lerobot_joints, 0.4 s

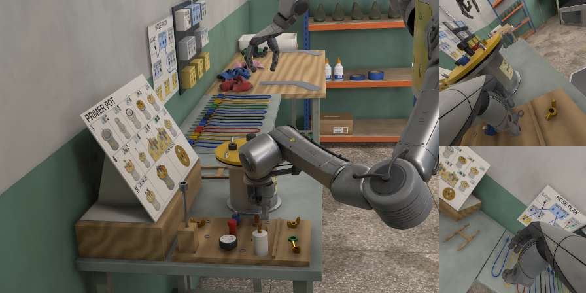R joints 71 95 -72 114 -105 52 -136, 562 -371 302, 0 0 -100, 100 1 0, 44, tips 14 20 134, 26 81 135, 7 81 136, -11 44 71. L joints 22 49 -39 116 71 -64 -31, 512 187 39, 0 0 -100, -19 98 0, 5, tips 17 -35 122, 19 -66 124, 7 -47 81, -11 -44 72. Torso joints 812. Base. Camera 365 1463 687, 18 -92 -34, -98 -17 -6
{"right_j1.pos": 71.1, "right_j2.pos": 95.0, "right_j3.pos": -71.6, "right_j4.pos": 113.7, "right_j5.pos": -104.8, "right_j6.pos": 52.0, "right_j7.pos": -136.0, "right_grip.pos": 43, "right_thumb_x.pos": 13.6, "right_thumb_y.pos": 20.4, "right_thumb_z.pos": 134.1, "right_index_x.pos": 25.7, "right_index_y.pos": 81.1, "right_index_z.pos": 135.2, "right_middle_x.pos": 6.6, "right_middle_y.pos": 81.1, "right_middle_z.pos": 135.6, "right_ring_x.pos": -10.8, "right_ring_y.pos": 43.8, "right_ring_z.pos": 70.9, "left_j1.pos": 22.4, "left_j2.pos": 48.8, "left_j3.pos": -38.8, "left_j4.pos": 115.7, "left_j5.pos": 70.5, "left_j6.pos": -63.7, "left_j7.pos": -31.2, "left_grip.pos": 5, "left_thumb_x.pos": 17.2, "left_thumb_y.pos": -35.0, "left_thumb_z.pos": 121.8, "left_index_x.pos": 18.8, "left_index_y.pos": -66.4, "left_index_z.pos": 123.9, "left_middle_x.pos": 6.9, "left_middle_y.pos": -47.0, "left_middle_z.pos": 80.5, "left_ring_x.pos": -10.7, "left_ring_y.pos": -43.6, "left_ring_z.pos": 71.9, "t1.pos": 811.6, "forward.pos": 0.0, "left.pos": 0.0, "turn_left.pos": 0.0}

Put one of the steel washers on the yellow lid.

{"right_j1.pos": 71.1, "right_j2.pos": 95.0, "right_j3.pos": -71.6, "right_j4.pos": 113.7, "right_j5.pos": -104.8, "right_j6.pos": 52.0, "right_j7.pos": -136.0, "right_grip.pos": 43, "right_thumb_x.pos": 13.8, "right_thumb_y.pos": 20.6, "right_thumb_z.pos": 134.1, "right_index_x.pos": 25.6, "right_index_y.pos": 81.4, "right_index_z.pos": 135.1, "right_middle_x.pos": 6.6, "right_middle_y.pos": 81.2, "right_middle_z.pos": 135.6, "right_ring_x.pos": -10.8, "right_ring_y.pos": 43.7, "right_ring_z.pos": 70.6, "left_j1.pos": 21.1, "left_j2.pos": 48.0, "left_j3.pos": -39.7, "left_j4.pos": 114.4, "left_j5.pos": 69.4, "left_j6.pos": -62.3, "left_j7.pos": -32.7, "left_grip.pos": 5, "left_thumb_x.pos": 16.8, "left_thumb_y.pos": -34.2, "left_thumb_z.pos": 122.0, "left_index_x.pos": 18.7, "left_index_y.pos": -66.1, "left_index_z.pos": 123.9, "left_middle_x.pos": 6.0, "left_middle_y.pos": -47.1, "left_middle_z.pos": 80.3, "left_ring_x.pos": -10.8, "left_ring_y.pos": -44.3, "left_ring_z.pos": 71.4, "t1.pos": 811.6, "forward.pos": 0.0, "left.pos": 0.0, "turn_left.pos": 0.0}
